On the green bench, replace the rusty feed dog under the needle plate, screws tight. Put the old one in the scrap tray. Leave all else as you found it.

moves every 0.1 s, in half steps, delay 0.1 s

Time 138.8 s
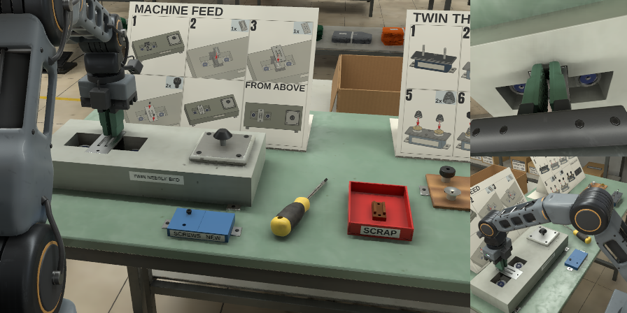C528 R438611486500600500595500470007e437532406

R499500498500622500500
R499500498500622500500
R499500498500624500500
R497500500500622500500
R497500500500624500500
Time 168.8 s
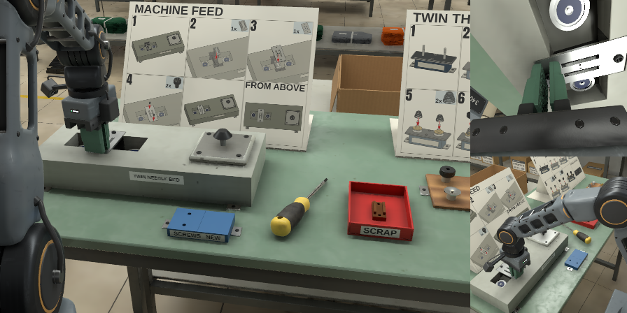C528 R434611467500600501542500591007e436522392

R502500499499624498500
R502500499500622500500
R500500497500624500500
R500500497500624500500
R500500497500622500500
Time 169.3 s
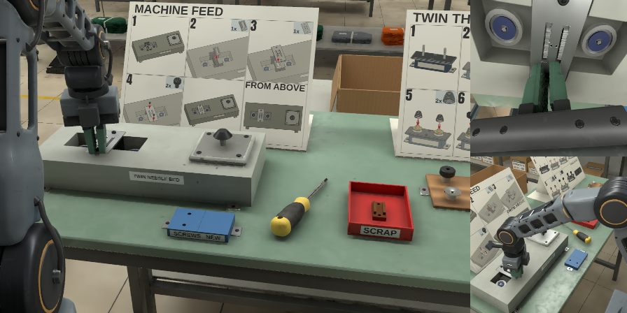C528 R434611467500600501600500502007e436522392

R499500498500622500500
R499500498498624501500
R499500498498624501500
R499500498500624500500
R499500498499624498500
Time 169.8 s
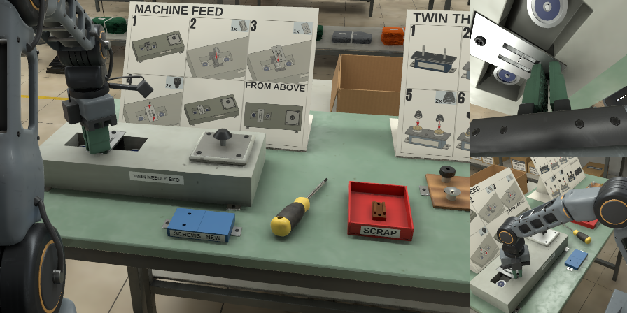C528 R435611467500600500547500412007e436522392

R499500498500624500500
R499500498500624500500
R499500498500624500500
R499500498500614500510
R500500500500572500506
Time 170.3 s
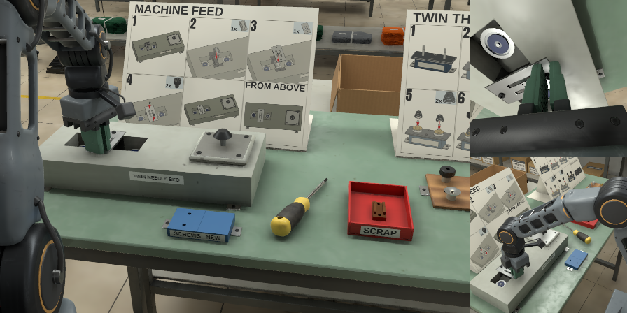C528 R435611467500600500441500419007e436522392

hold
hold
hold
hold
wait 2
R500500500500450500500
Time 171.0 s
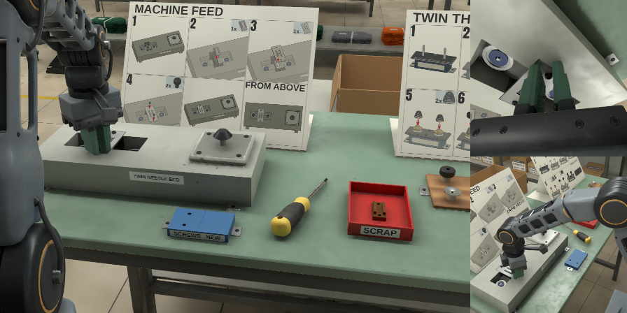C528 R434611467500600500426500433013e436522392

R500500500500400500500
R500500500500378500500
R500500500500376500500
R500500500498378501500
R500500500498378501500
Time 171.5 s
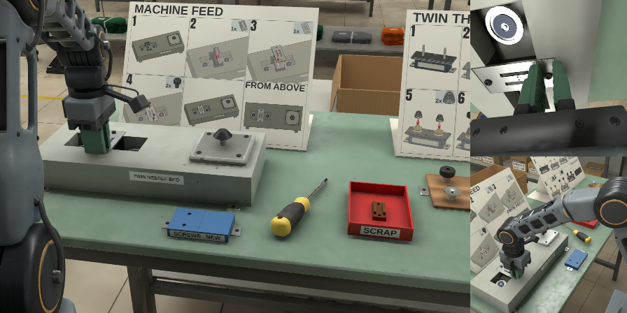C528 R434611467500600500496500400013e436522392

R500500500500378500500
R500498500501376502500
R500498500501378502500
R500500500500376500500
R500500500500376500500
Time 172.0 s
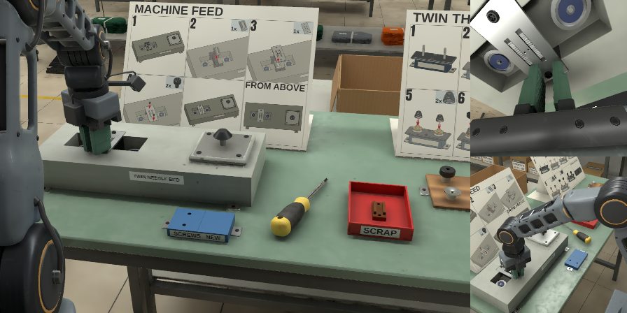C528 R434611467500600500587500451013e436522392

R500500500500376500500
R500500500500376500500
R500500500500376500500
R500500500500378500500
R500500500500378500500
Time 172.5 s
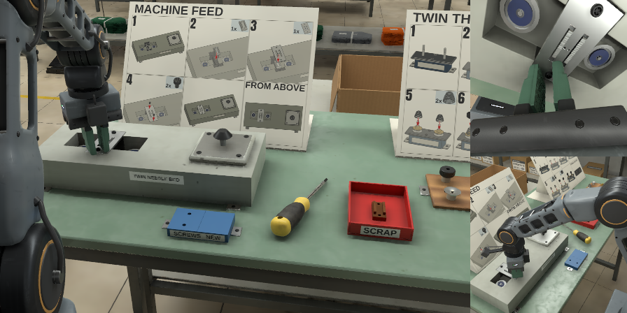C528 R434611467500600500582500558013e436522392

R500500500500376500500
R500500500500378500500
R500500500500376500500
R500500500500384500487
R500500500500426500500
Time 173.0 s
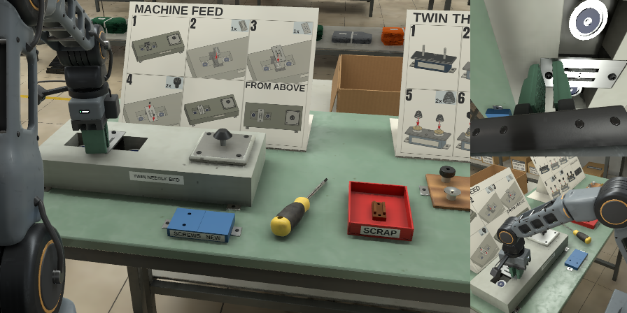C528 R434611467500600500485500599013e436522392

R500500500500482500500
R500500500500548500500
R500500500500596500500
R500500500500618500500
R500500500500624500500
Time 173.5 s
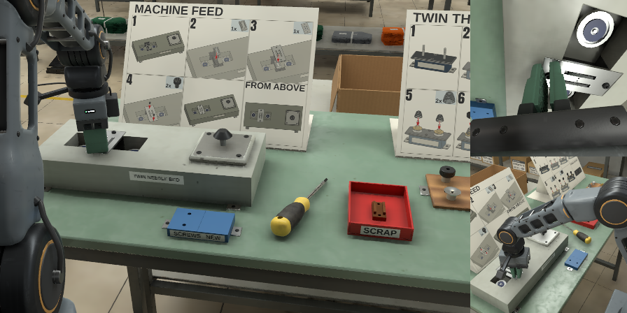C528 R434611467500600500487500599008e436522392

R502500499500624500500
R502500499500622500500
R502500499499624498500
R502500499499624498500
R499500498500624500500
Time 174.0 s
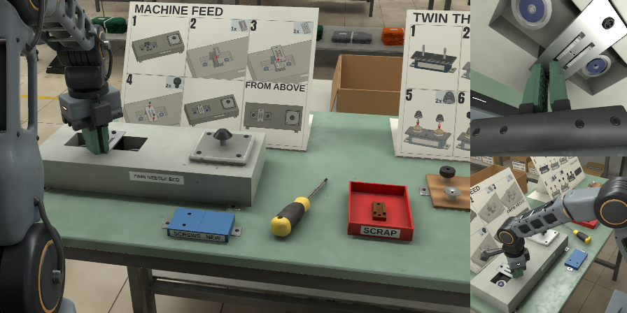C528 R434611467500600500583500555007e436522392

R499500498500622500500
R499500498500622500500
R499500498500624500500
R499500498500624500500
R499500498500622500500
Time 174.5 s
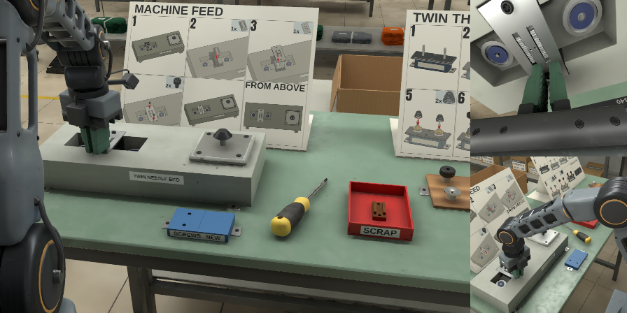C528 R434611467500600500586500449007e436522392

R499500498500624500500
R499500498500622500500
R499500498500624500500
R499500498500622500500
R499500498500622500500
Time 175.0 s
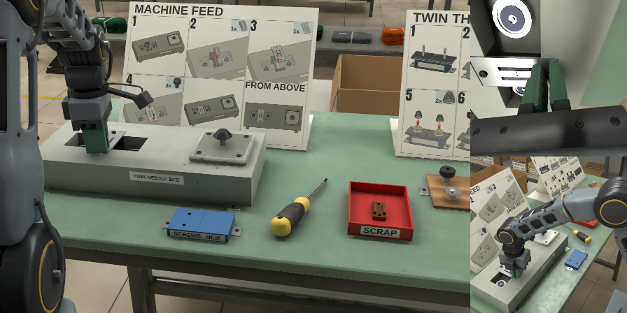C528 R435611467500600500492500400007e436522392

R500500500500614500510
R500500500500570500506
R500500500500516500500
R500500500500454500500
R500498500500406500500
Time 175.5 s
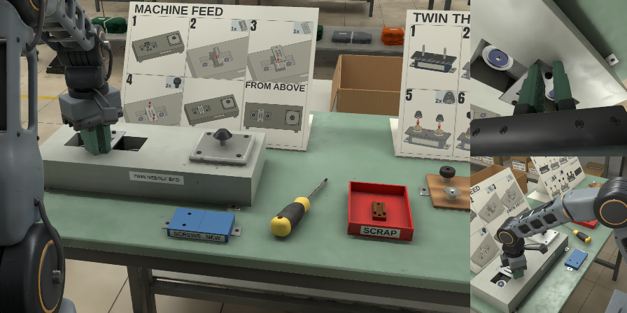C528 R434612467500600500428500431013e436522392

R500498500500380500500
R500500500498376501500
R500500500498376501500
R500500500501378502500
R500498500501376502500
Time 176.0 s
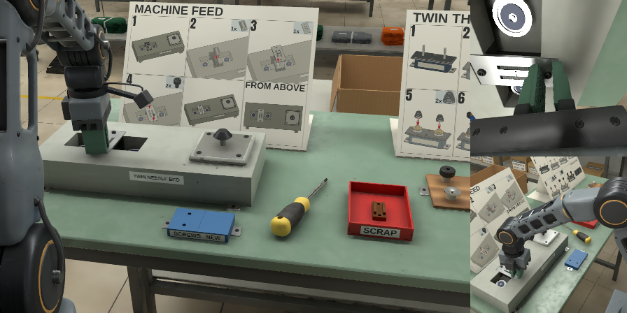C528 R434611467500600499517499401013e436523392

R500500500500378500500
R500500500500378500500
R500500500500386500487
R500500500500428500500
R500500500498482501500
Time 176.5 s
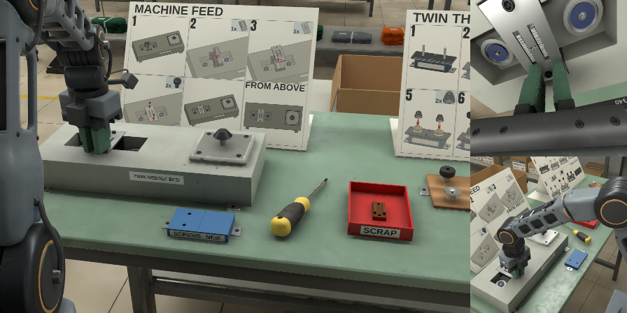C528 R434611467500600501595500470013e436522391

R500500500500548500500
R500500500500596500500
R500500500500618500500
R500500500500624500500
R500500500499622498500
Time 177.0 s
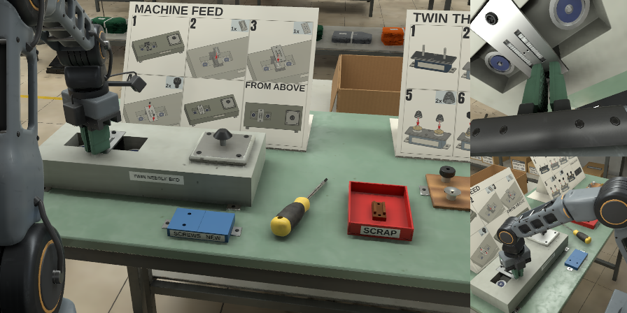C528 R434611467500600500573500431007e436522392

R500500500499622498500
R500500500500624500500
R500500500500622500500
R502500499500622500500
R500500500500614500510
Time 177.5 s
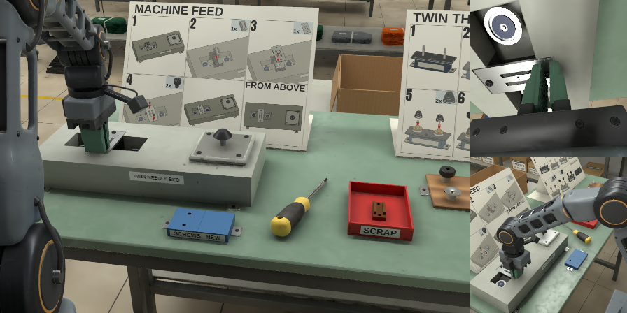C528 R434611467500600500471500404008e436523392

R500500500500576500506
hold
hold
hold
hold
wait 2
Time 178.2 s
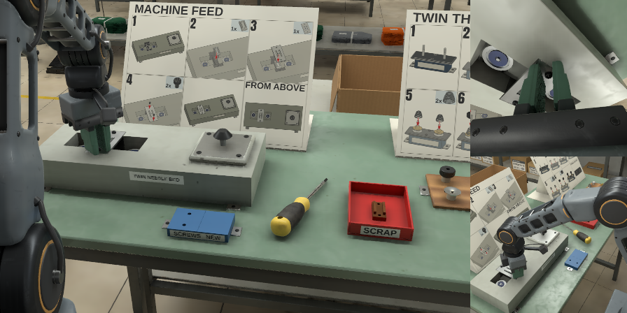C528 R434611467500600500425500433013e436522392

R503480498
R511462494500496500539
R538460481500476500500
R570476467500454500500
R590490457500442500500
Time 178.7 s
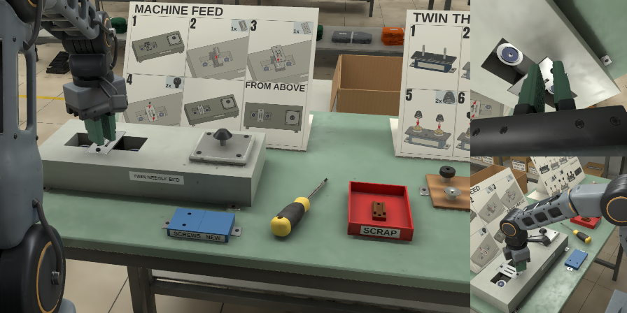C528 R440605464500600500434500425019e437521388

R595496453500440500500
R595500453500440500500
R598500454500440500500
R598500454499438498500
R598500454499438498500
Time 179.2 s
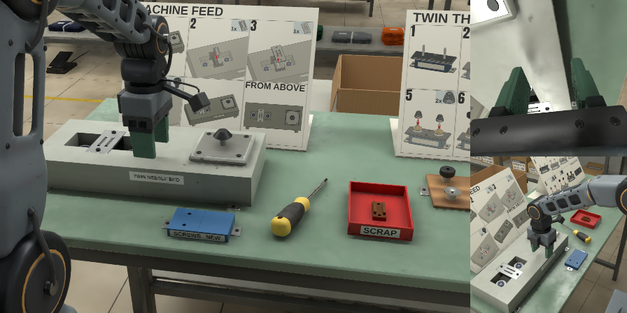C528 R465604452499600500482500402052e443518380

R596500455500438500500
R598500454500438500500
R598500454499440498500
R598502454499440498500
R596502455500440500500
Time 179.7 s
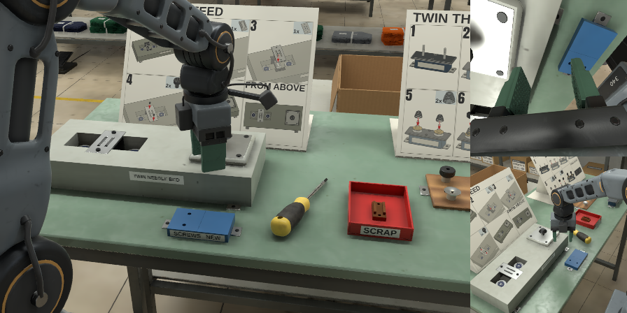C528 R490604440500600500536500407052e449517376

R598500454500438500500
R600500453500438500500
R596504455500440497500
R580516463500450497500
R558532474499464498500
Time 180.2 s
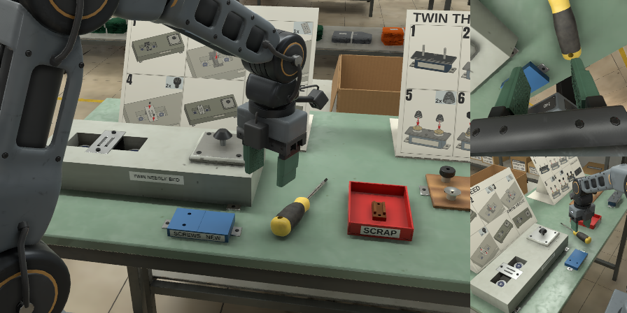C528 R515605428500600500579500439052e458519376

R532542486500480500500
R512542496500492500500
R502528499
hold
hold
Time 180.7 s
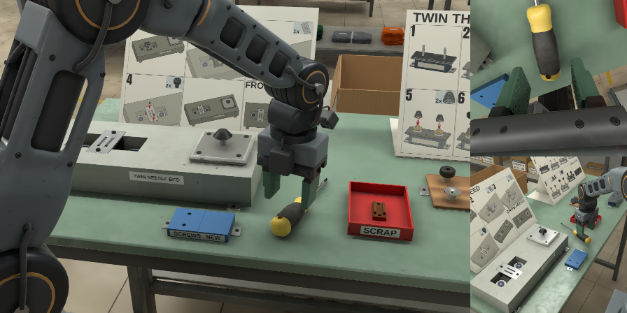C528 R521613426500600500587500450052e464522378

hold
R497514500
R493528498
R493538498
R496540498
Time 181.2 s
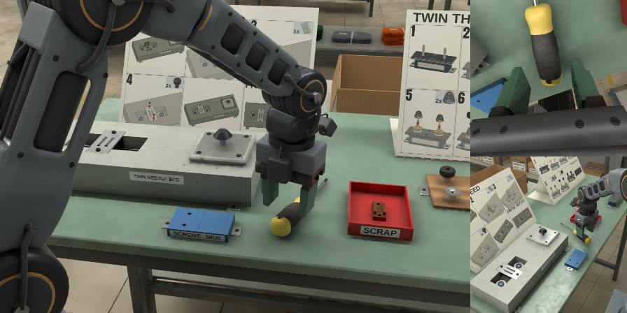C528 R520617425500600500586500450052e465523379

R499540498
R500536500
R500524500
R500514500500500500460
R500504500500500500460
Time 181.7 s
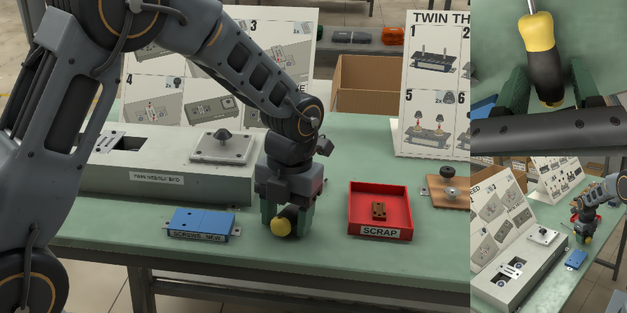C528 R520626425500600500586500450052e468525382

R500500500500500500460
R500500500500500500460
R500500500500500500460
R500500500500500500466
R500496500
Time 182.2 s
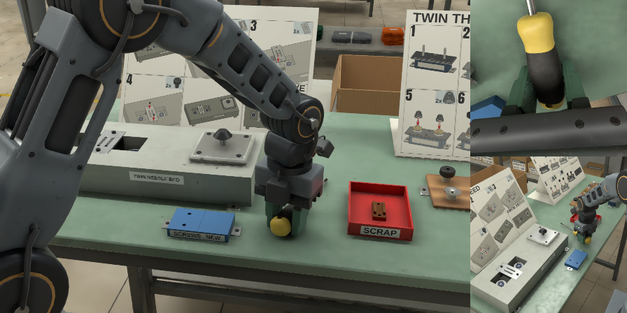C528 R520626425500600500586500450033e469525382

R500478500
R497456500
R490428500
R478412497498498501500
R450416490491494502500
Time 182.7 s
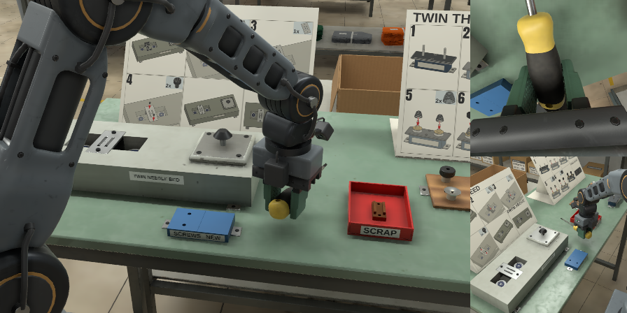C528 R519615425500600500587500450033e465522379

R424434482484490505500
R406450478480488507500
R400458477480488510500
R398462477479488508500
R399462479480488507500
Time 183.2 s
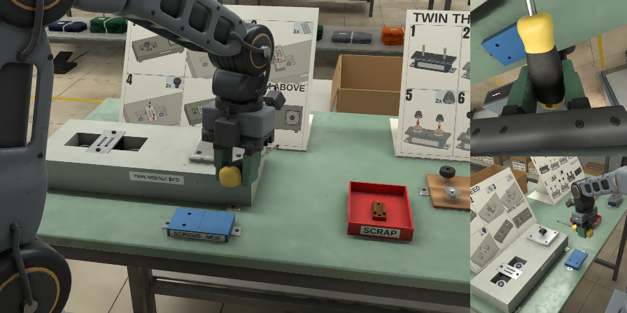C528 R497600420496599486591498458033e450516370

R396462478480488507500
R398462477482488509500
R398462477480488510500
R399460479480488510500
R399462479480488507500
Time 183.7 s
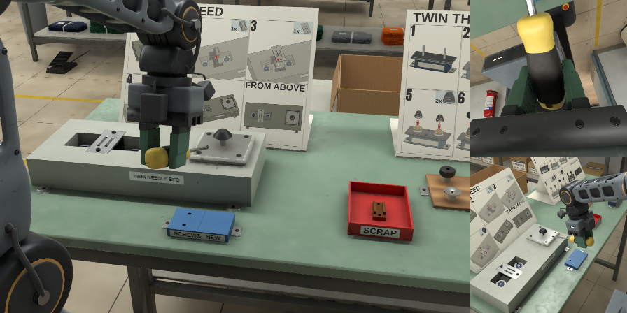C528 R471590414492594468595497469033e440513360

R399462479480490507500
R398462477479490508500
R403468481480488510500
R420496490483490508500
R442526499489494506500
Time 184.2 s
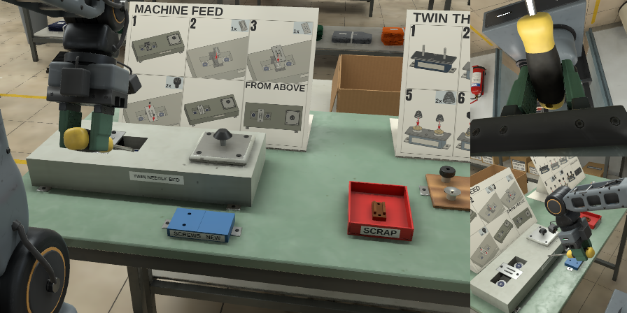C528 R445581409491587452598499480033e436513353

R467550510
R489560516498500501500
R501558514
R502548513
R502528506
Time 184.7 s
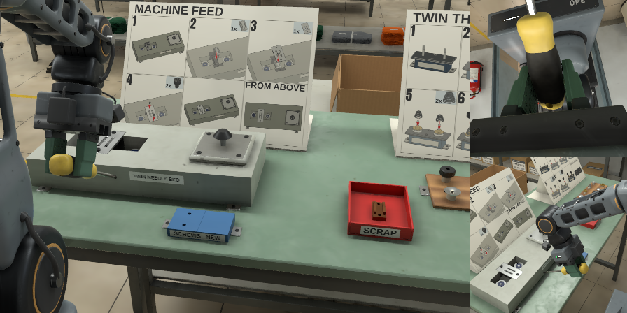C528 R439594411491585448598499482033e437513361

hold
hold
hold
R502496516503500500500
R504492529
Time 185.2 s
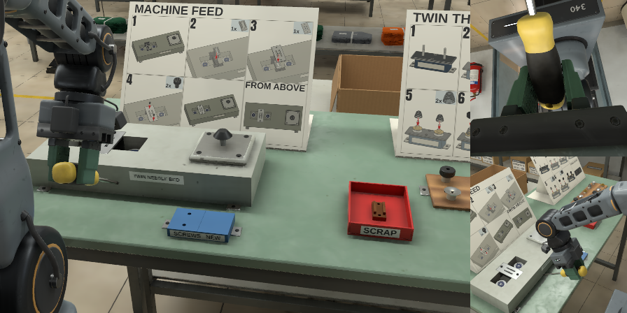C528 R440596412491585448598499482033e438514364

R506484531507500500500
R506478528513500498500
R505470534520498497500
R507466542526498495500
R507464550529498496500
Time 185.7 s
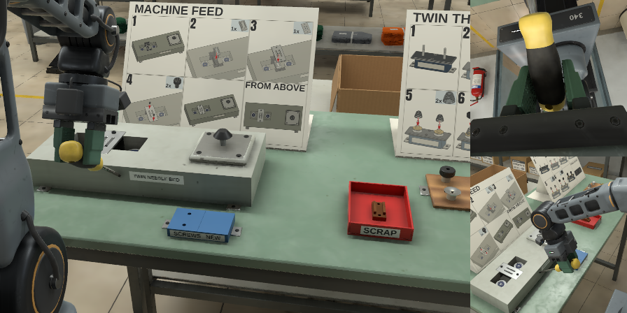C528 R441591419492589455598500482034e438514365

R508466547525500496500
R509470548523500498500
R510474550522500496500
R510478550524500495500
R510480553524500495500
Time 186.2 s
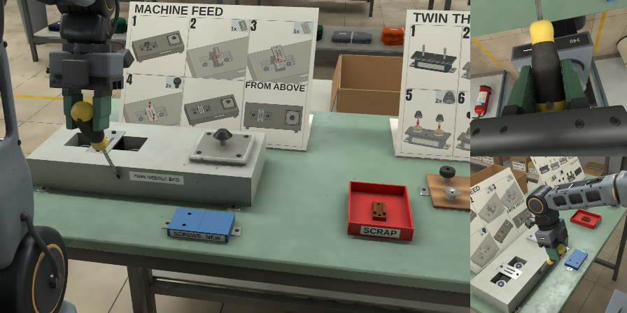C528 R443583432495596474598500482032e438514363

R511484554525500496500
R511488554525500496500
R510490550522500496500
R509492548522500496500
R507496540519500496500
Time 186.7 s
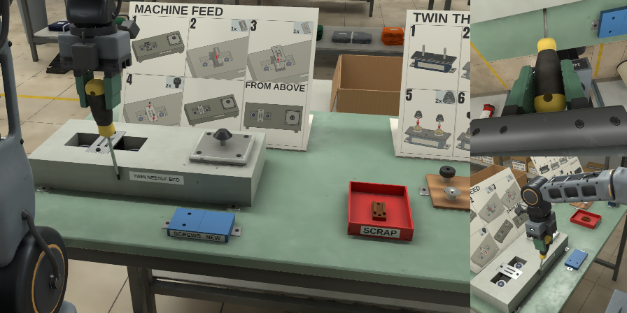C528 R446579445498600492598500482032e438514366

R505498526515500496500
R504500515
hold
R500494497
R497484490504500499500
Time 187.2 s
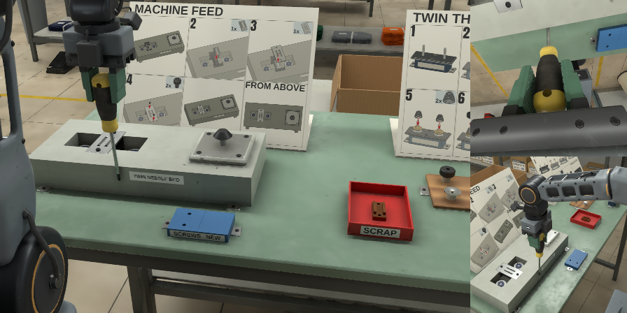C528 R446579450500600499598500482031e438514368

R497462490
R498444497500498500500
R494440512498486501500
R488452524497470500500
R482472533496454498500
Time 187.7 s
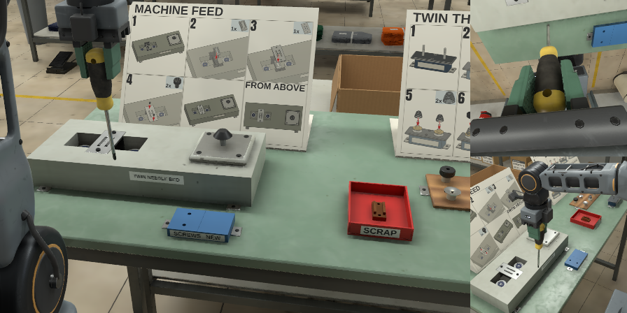C528 R445567450500600501599500489031e438514365

R480488537496442498500
R478498541497438500500
R478502544497438500500
R478502544497438500500
R478502544497438500500
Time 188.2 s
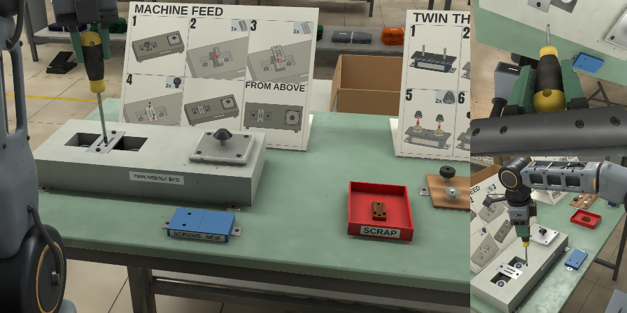C528 R440565460502600498591499540031e437516376

R480504537499440498500
R484508532499446498500
R488514521499466498500
R492518516500484500500
R496512508500494500500
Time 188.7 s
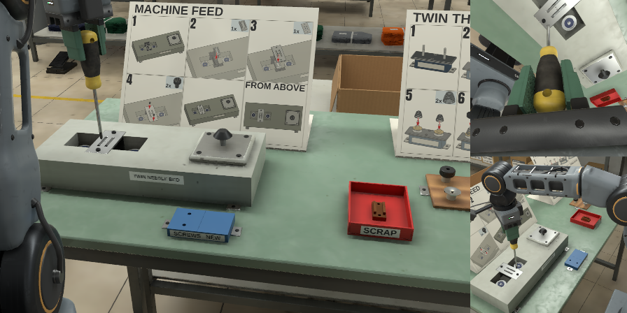C528 R436567469505600497566499575031e436519385

hold
hold
hold
R500500500498502501500
R498502497
R495504494
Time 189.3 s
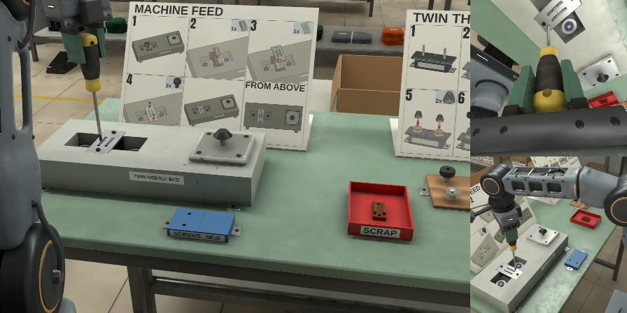C528 R435568469504600497565500576031e436520386

R493504490499500498500
R494506489
R494506492
R498506497
R499508498
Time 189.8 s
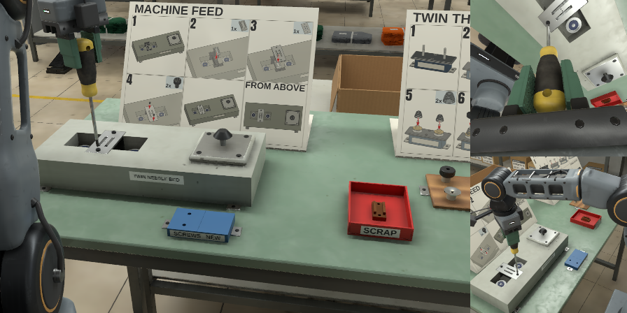C528 R434570467505600496565500576031e435519385

R500510500
R500508500
R500508500
R500500500
hold
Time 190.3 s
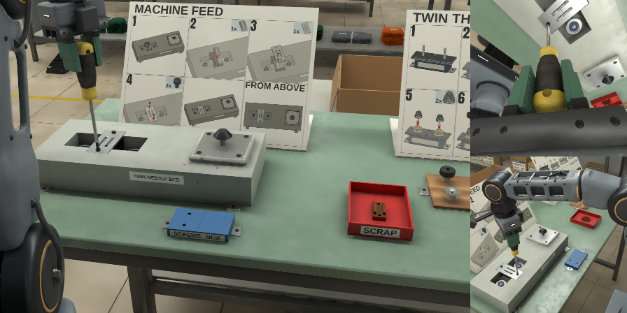C528 R434571467505600497565499576031e435519385

hold
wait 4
R502504499
R502506499
R500508500498522501500
R501508502497552500500
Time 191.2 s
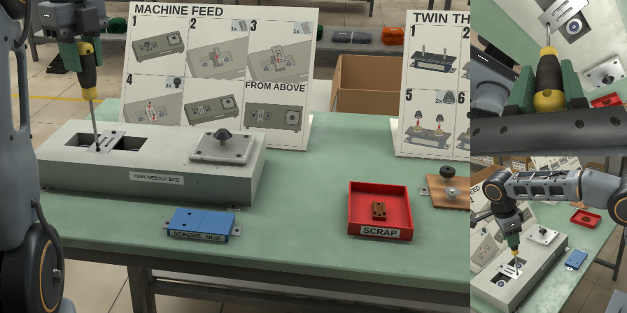C528 R434571467505600497565499576031e435519384

R501508502497568500500
R503508500498572501500
R503508500498572501500
R503506500498574501500
R503506500499574498500
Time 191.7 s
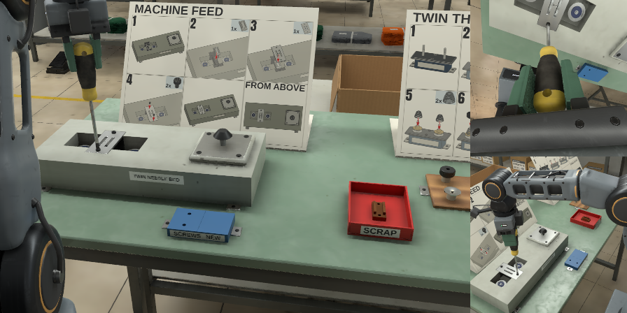C528 R434572467502600495595500530031e436520386

R503506500500574500500
R503506500498576501500
R503506500498576501500
R502508499499562498500
R502508499500542500500
